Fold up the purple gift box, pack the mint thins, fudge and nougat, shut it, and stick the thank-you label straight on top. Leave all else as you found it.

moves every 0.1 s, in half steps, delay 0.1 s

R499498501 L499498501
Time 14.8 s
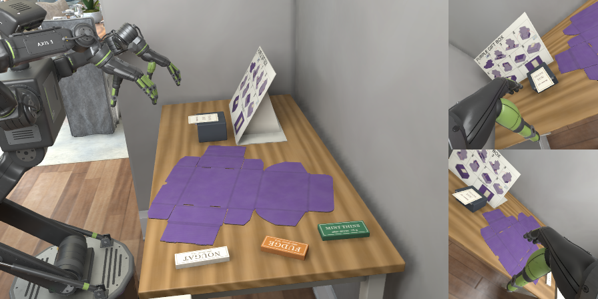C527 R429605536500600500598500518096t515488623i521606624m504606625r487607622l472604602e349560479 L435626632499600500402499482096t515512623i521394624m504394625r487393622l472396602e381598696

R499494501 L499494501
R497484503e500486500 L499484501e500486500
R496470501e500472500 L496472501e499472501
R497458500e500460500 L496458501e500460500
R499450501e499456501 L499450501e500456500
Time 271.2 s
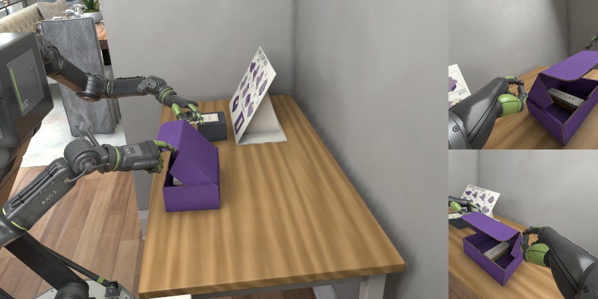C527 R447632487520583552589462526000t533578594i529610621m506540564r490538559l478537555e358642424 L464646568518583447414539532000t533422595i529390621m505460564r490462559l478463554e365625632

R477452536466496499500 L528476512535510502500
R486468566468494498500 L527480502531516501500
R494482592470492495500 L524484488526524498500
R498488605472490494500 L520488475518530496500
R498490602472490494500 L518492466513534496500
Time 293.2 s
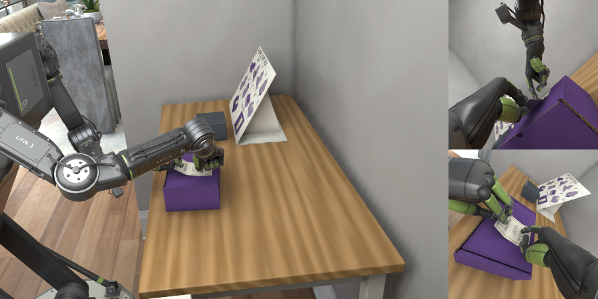C527 R479656507500600504514496599000t532578594i536612620m506540564r490538559l478537555e415615444 L457652519575555538442581497000t515460624i524449626m506449625r490458556l478458551e373649570

Ri488489504 L504492501500500520500t500503500i499497500m500497500
Ri489489504 L507494502500500520500t500505500i500495500m500495500
L507496502500500520500t500518499i500478500m500483500r500501502l500501501e510496490
Ri490489503 L508496503500500520500t500523499i500480500m500482501r500502506l501503503e523492498
Ri490488503 L510496502498500521500t500523498r500500505l501502505e531488501
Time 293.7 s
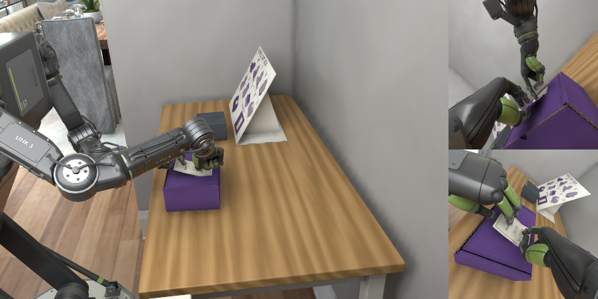C527 R479656507500600504513496599000t532578594i531611621m506540564r490538559l478537555e415616444 L458651519564567538428570497018t516470624i524436626m506438625r490458557l478459552e374648568

L504496499498500521500t499517498i500496499r500501503l500501503e535486502
Ri491487504 L501496499500500520500t498513499m500498500r500500502l500500502e534484501
L501496499500500520500t498509500r500500502l500500502
L507498502498500521500t499503501r500500502e528486498
L510500502498500521500t500499501r500500502e535484502
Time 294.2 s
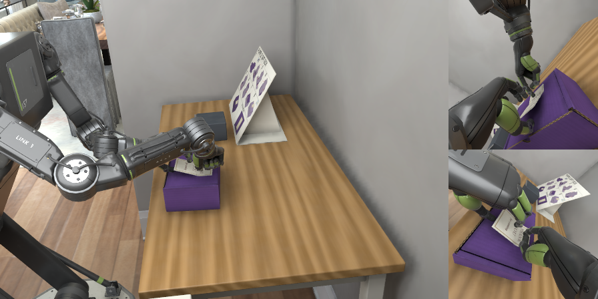C527 R479656507501600504514496599000t532578594i526611621m506540564r490538559l478537555e415615444 L460651519550578538417555497046t514489623i524428625m506428625r490459563l478461557e382645568

Ri495486504 Lt500498501r500500502l501500502e524488502
Lt500491501r500500502
Ri496486504 Lt500491501
L501500501500500500500t500492501r500501501l500500501
hold
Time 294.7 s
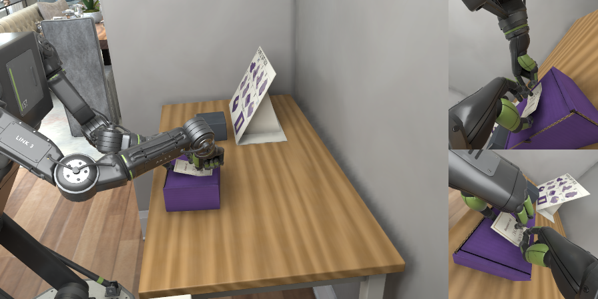C527 R479656507501600504514496599000t532578594i527611621m506540564r490538559l478537555e415616444 L461651519544582537413549497039t515481624i524428625m506428625r490459566l479461559e386643569

Ri496485504 L499498501
L496498501
Ri496485504 L490500501
Ri496485504 L487500501
L487500501
